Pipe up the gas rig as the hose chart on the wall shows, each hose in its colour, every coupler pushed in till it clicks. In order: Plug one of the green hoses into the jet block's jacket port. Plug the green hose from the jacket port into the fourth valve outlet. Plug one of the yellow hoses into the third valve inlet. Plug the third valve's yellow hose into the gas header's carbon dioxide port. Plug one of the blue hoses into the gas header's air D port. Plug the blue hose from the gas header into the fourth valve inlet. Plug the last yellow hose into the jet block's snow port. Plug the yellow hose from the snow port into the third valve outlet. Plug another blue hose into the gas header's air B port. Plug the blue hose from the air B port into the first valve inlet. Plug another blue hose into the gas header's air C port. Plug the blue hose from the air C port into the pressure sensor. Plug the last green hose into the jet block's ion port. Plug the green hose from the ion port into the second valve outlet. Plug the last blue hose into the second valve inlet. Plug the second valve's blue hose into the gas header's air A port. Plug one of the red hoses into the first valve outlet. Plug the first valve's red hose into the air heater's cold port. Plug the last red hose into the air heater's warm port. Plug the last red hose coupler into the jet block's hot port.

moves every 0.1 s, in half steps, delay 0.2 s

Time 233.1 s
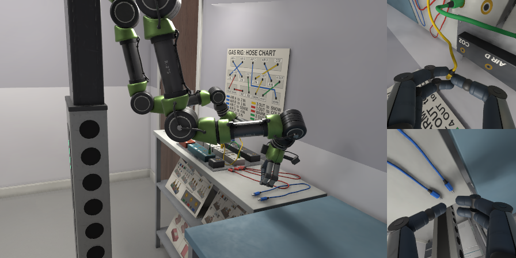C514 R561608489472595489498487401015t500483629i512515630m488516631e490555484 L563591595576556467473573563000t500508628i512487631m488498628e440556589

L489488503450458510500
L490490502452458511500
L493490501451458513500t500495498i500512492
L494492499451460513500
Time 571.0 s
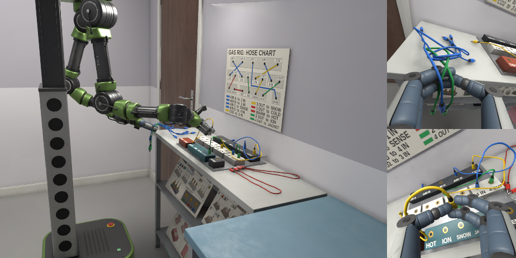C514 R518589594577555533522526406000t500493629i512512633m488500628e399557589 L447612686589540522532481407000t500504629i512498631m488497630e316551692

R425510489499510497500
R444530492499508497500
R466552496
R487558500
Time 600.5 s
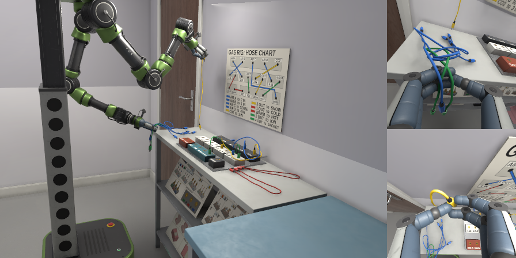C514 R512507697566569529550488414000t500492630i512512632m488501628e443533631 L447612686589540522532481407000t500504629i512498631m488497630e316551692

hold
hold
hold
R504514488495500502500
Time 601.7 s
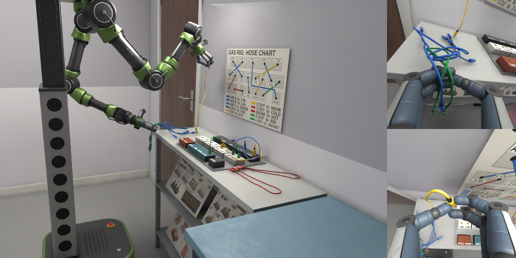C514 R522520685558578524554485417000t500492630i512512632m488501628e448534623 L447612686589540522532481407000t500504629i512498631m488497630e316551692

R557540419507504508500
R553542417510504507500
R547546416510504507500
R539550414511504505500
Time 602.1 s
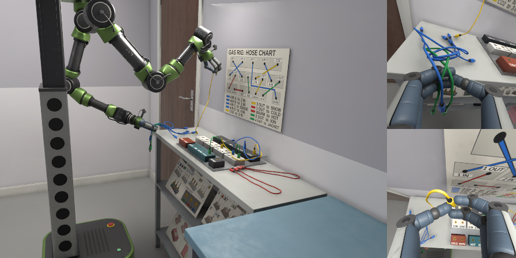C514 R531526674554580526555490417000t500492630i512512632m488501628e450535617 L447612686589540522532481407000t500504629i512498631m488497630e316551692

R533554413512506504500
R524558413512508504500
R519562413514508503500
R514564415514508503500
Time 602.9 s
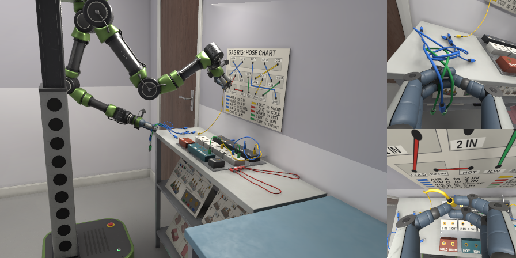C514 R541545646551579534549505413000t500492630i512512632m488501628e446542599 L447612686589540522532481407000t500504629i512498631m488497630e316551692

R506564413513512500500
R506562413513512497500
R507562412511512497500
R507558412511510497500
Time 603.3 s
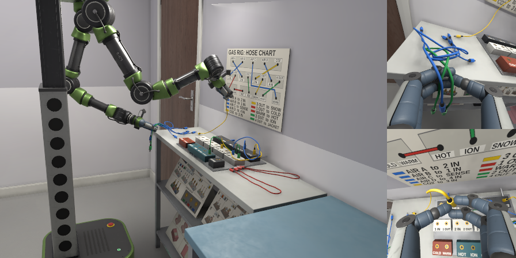C514 R543556633553576537544512411000t500492630i512512632m488501628e440546593 L447612686589540522532481407000t500504629i512498631m488497630e316551692

R508558410508510497500
R508554410508508497500
R508554410505508498500
R509552408505506498500
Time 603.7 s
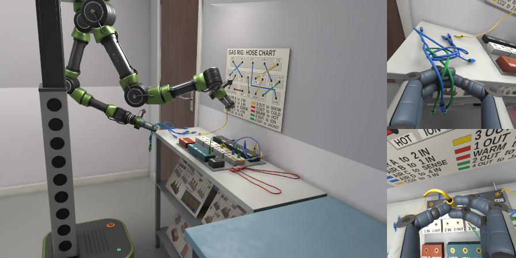C514 R544566618556573538539518409000t500492630i512512632m488501628e436548587 L447612686589540522532481407000t500504629i512498631m488497630e316551692

R509552408505506498500
R507550407
R507550407503506499500
R506546404
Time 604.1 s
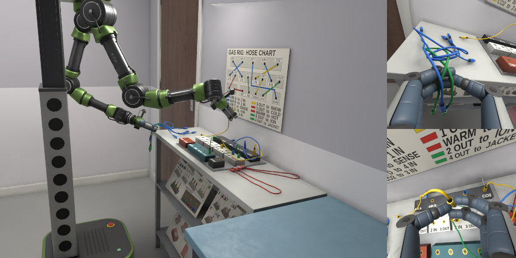C514 R546575603559571539535521409000t500492630i512512632m488501628e436548582 L447612686589540522532481407000t500504629i512498631m488497630e316551692

R506546404
R503546405
R503548407t500506498i500484488m500498499
R499560419
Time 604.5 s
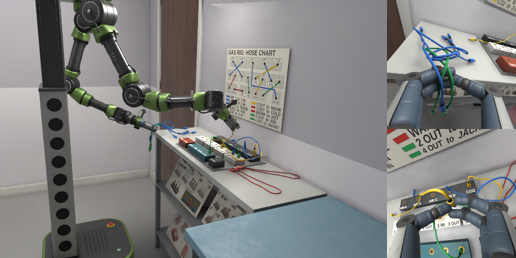C514 R548583587560570539533522408000t500492630i512512632m488501628e438546577 L447612686589540522532481407000t500504629i512498631m488497630e316551692

R499568432500502500500
R496568455
R497558476501504498500t500508496i500482487m500497498
R496538491t500510494i500481486m500496497
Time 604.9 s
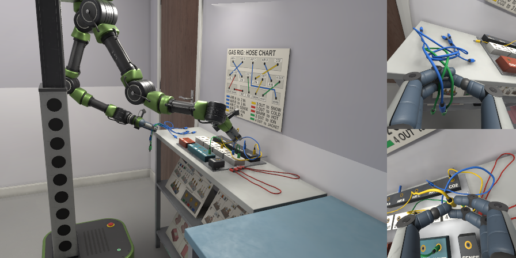C514 R548593573560570539533522408000t500492630i512512632m488501628e443541570 L447612685589540522532481407000t500504629i512498631m488497630e316551692

hold
R498504499500500500500t500510495m500496497
Ri500480485
R497498501
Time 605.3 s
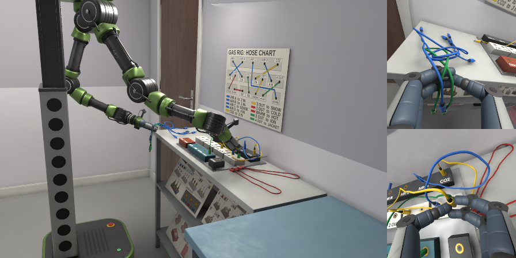C514 R548601570561569538532523408000t500492629i512512632m488500627e445539567 L447612685589540522532481407000t500504629i512498631m488497630e316551692

hold
hold
hold
hold
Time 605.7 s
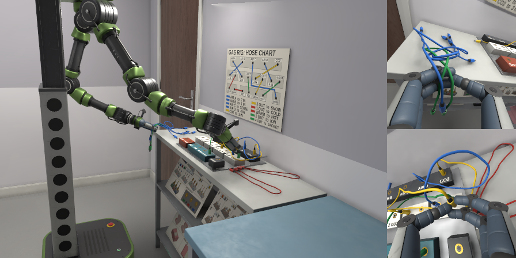C514 R548601570561570539532523408000t500492629i512512632m488500627e446539567 L447612685589540522532481407000t500504629i512498631m488497630e316551692

R496496503
R495496504
hold
hold
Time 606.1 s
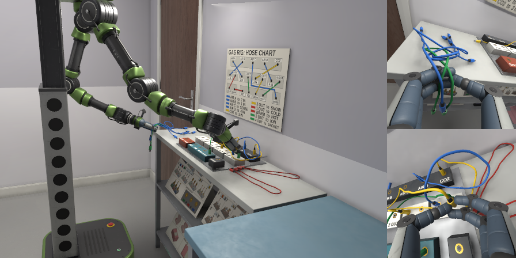C514 R548601570561570539532523408000t500492629i512512632m488500627e446539567 L447612685589540522532481407000t500504629i512498631m488497630e316551692

hold
hold
Rt500509496
hold
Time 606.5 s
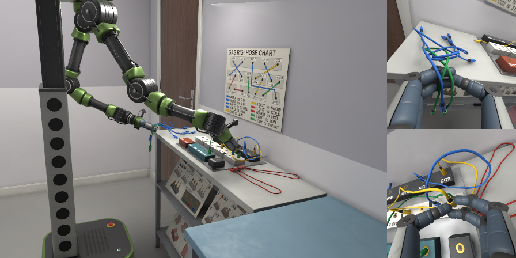C514 R548601571561570539532523408000t500492629i512512632m488500627e445539567 L447612685589540522532481407000t500504629i512498631m488497630e316551692

hold
R499506502
R498516504
R498524504
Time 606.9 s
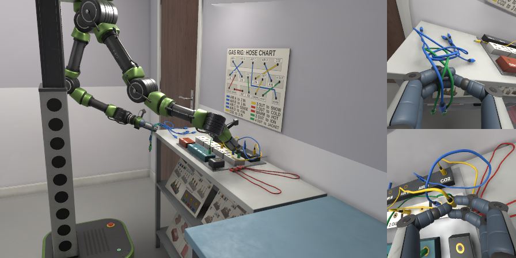C514 R548601571561570539532523408000t500492629i512512632m488500627e445539567 L447612685589540522532481407000t500504629i512498631m488497630e316551692

R496524503
R497520501
R497516501
R497512501
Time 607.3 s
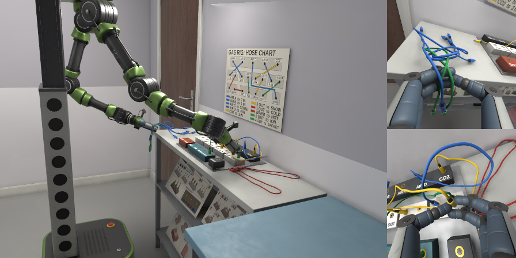C514 R548604571561570539532523408000t500492629i512512632m488500627e447538567 L447612685589540522532481407000t500504629i512498631m488497630e316551692

R497510501
R492506498
R485502495t500508497i500480484
R479500492
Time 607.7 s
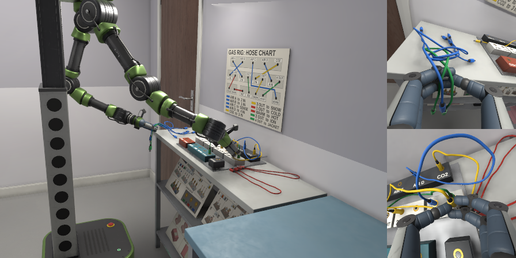C514 R548607571561569539532523408000t500492629i512512632m488500627e448537566 L447612685589540522532481407000t500504629i512498631m488497630e316551692

R475498492
R475498492
R477498493t500506498i500482487m500498499
R479502494t500505499i500484489m500499500
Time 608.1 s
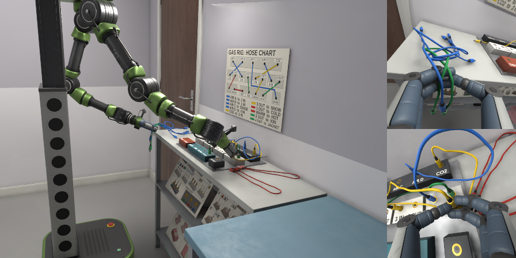C514 R546608570561570539532523408000t500492629i512512632m488500627e446539566 L447612685589540522532481407000t500504629i512498631m488497630e316551692

R479506494t500505498
R473508495
R468508497
R463506497
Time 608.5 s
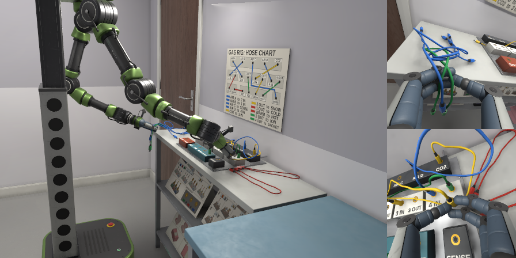C514 R543608568561570538532523408000t500492630i512512632m488500628e443541567 L447612685589540522532481407000t500504629i512498631m488497630e316551692

R464504500
R469502511
R477500524
R484498532
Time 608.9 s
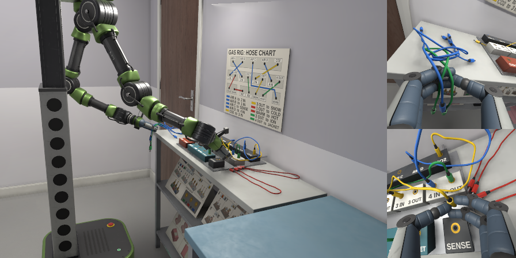C514 R537610568561570538532523408000t500492630i512512632m488500628e437545568 L447612685589540522532481407000t500504629i512498631m488497630e316551692

R485498537
R485496537
R486498536
R493494530
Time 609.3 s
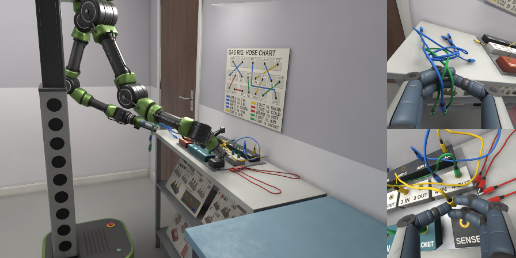C514 R535610572561570538532523408000t500492630i512512632m488500628e433547571 L447612685589540522532481407000t500504629i512498631m488497630e316551692

R501494525t500510493i500488494
R508490520
R511488519
R507478517
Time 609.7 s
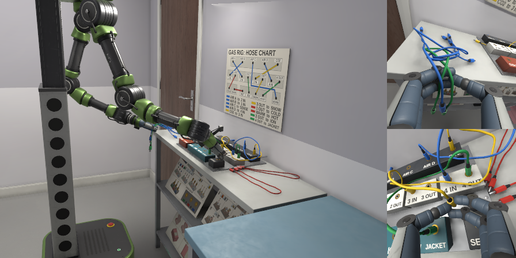C514 R533610577561570538532523408000t500492630i512512632m488500628e431549574 L447612685589540522532481407000t500504629i512498631m488497630e316551692

R503466517
R497456514
R496454516
R493464523
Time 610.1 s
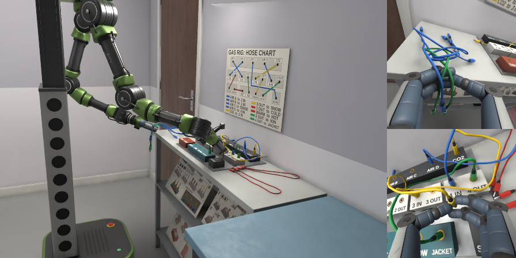C514 R535607580561570538532523408000t500493629i512513633m488500628e430549575 L447612685589540522532481407000t500504629i512498631m488497630e316551692

R490478533499498497500
R485490542497496496500
R483496543
R485496537497496496500
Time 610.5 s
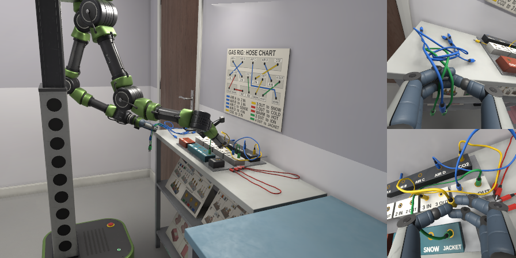C514 R534601583561570538532522408000t500493629i512513633m488501628e428551577 L447612685589540522532481407000t500504629i512498631m488497630e316551692

R487498529
R493498519
hold
hold
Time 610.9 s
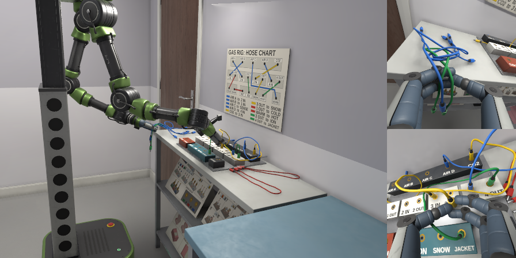C514 R532601590561569539535520408000t500493629i512513633m488501628e424552580 L447612686589540522532481407000t500504629i512498631m488497630e316551692

hold
hold
hold
hold
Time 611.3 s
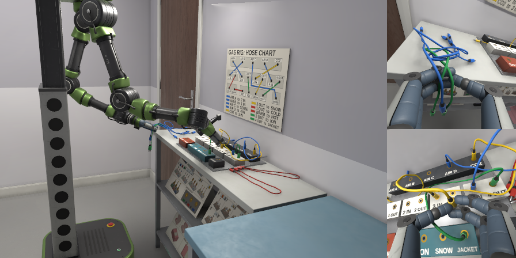C514 R532601591561569539535520409000t500493629i512513633m488501628e424552581 L447612686589540522532481407000t500504629i512498631m488497630e316551692

hold
hold
R497498501
hold
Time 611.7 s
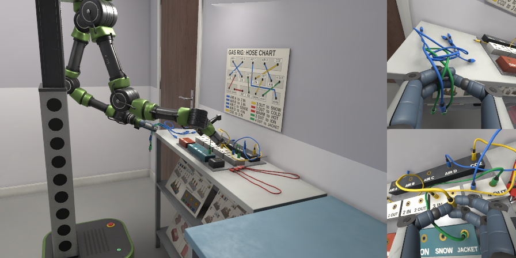C514 R532601591561569539535520409000t500493629i512513633m488500628e424552581 L447612686589540522532481407000t500504629i512498631m488497630e316551692

hold
hold
hold
hold
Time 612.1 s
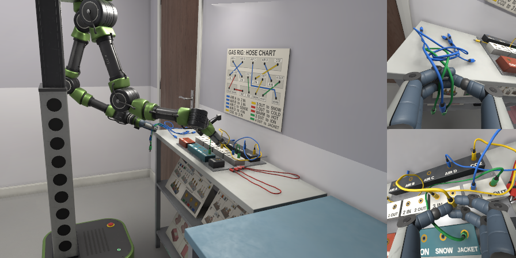C514 R532601591561569539535520409000t500493629i512513633m488501628e424552581 L447612686589540522532481407000t500504629i512498631m488497630e316551692

hold
hold
hold
hold
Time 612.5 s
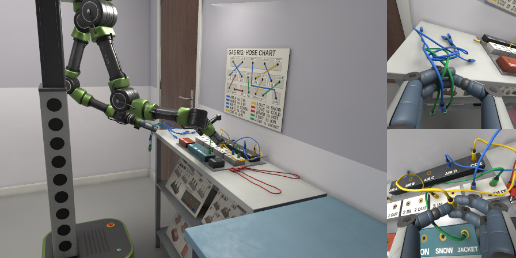C514 R532601591561569539535520409000t500493629i512513633m488501628e424552581 L447612686589540522532481407000t500504629i512498631m488497630e316551692

hold
hold
R506504505495498504500
R514510512492498512500
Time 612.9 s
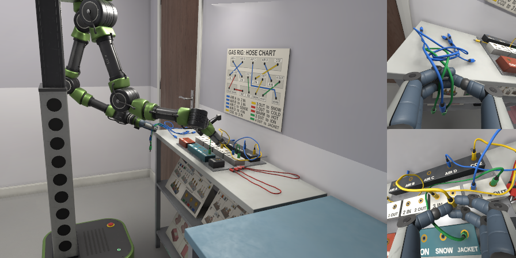C514 R532601591561569539535520409000t500493629i512513633m488501628e424552581 L447612686589540522532481407000t500504629i512498631m488497630e316551692

R522516518488498514500
R524516519487498516500
R524518519486498518500
R524516519487498516500
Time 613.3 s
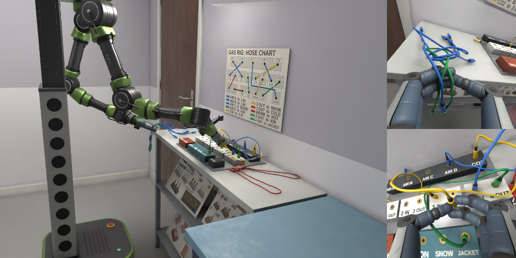C514 R535603593557574536535518408000t500493629i512513633m488501628e428551581 L447612686589540522532481407000t500504629i512498631m488497630e316551692

R515516514
R509516509495500506500
R503510504
R503504504
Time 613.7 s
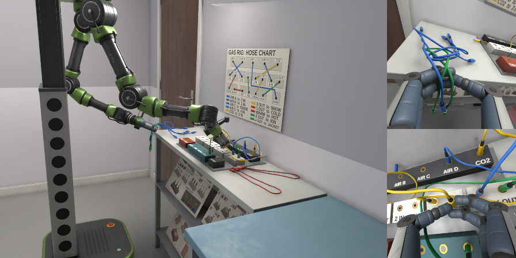C514 R538606595550580532534516407000t500493629i512513633m488501628e433549581 L447612686589540522532481407000t500504629i512498631m488497630e316551692

R504500505
R508500506501500498500
R508498506504500493500
R506498505509500487500
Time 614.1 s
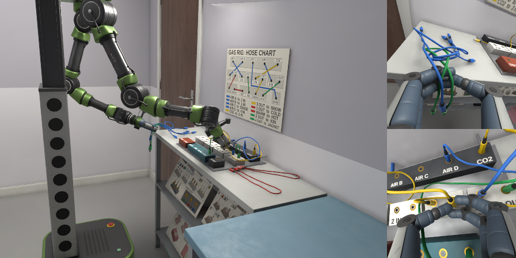C514 R539607596549581531534515407000t500493629i512513633m488501628e435548581 L447612685589540522532481407000t500504629i512498631m488497630e316551692

R504498505511500483500
R501498503511500483500
R501498503509500487500
hold
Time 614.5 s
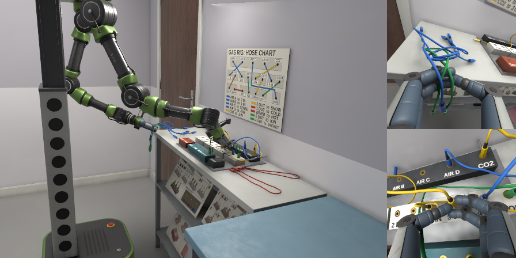C514 R541607597554577534535517408000t500493629i512513633m488501628e435548581 L447612686589540522532481407000t500504629i512498631m488497630e316551692

R499502502503500495500
R499506502
R497506501
R497504501
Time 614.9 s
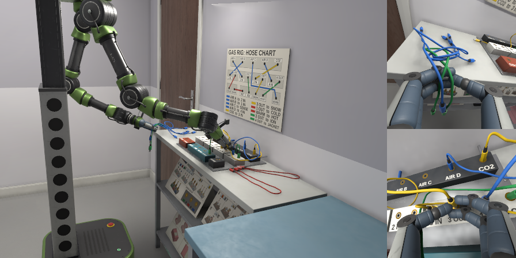C514 R541607597558572537536518409000t500493629i512513633m488501628e434548581 L447612686589540522532481407000t500504629i512498631m488497630e316551692

R494504499
R492504498
R493502496
Rt500509494i500486493m500498498
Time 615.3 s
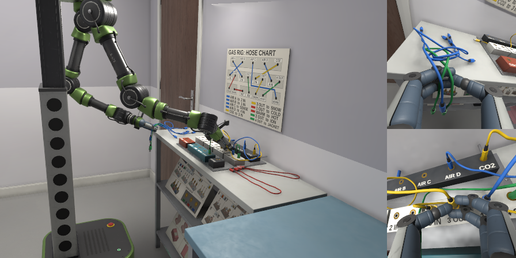C514 R541609597558572537536518409000t500493629i512513633m488501628e434548581 L447612686589540522532481407000t500504629i512498631m488497630e316551692

Rt500511493i500485492m500496498
R496500500t500512491i500483491m500495497
Rt500514490i500482490m500494496
Rt500516488i500480488m500493495
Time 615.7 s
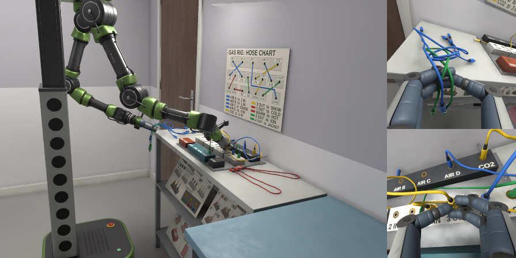C514 R541609597559572537536518409000t500493629i512513633m488500628e434548581 L447612686589540522532481407000t500504629i512498631m488497630e316551692

Rt500517486i500479487m500492494
hold
hold
hold
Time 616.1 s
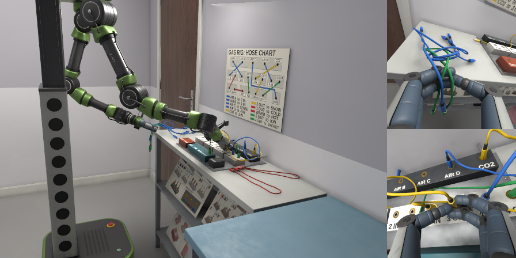C514 R541609597559572537536518409000t500494628i512513633m488499627e434548581 L447612686589540522532481407000t500504629i512498631m488497630e316551692

hold
R494502499
R492504498
R490508497
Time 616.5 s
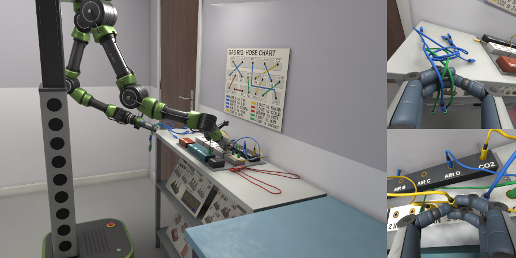C514 R541609597559572537536518409000t500494628i512513633m488499627e434548581 L447612686589540522532481407000t500504629i512498631m488497630e316551692

R488510496
R490510497
R494510499
hold
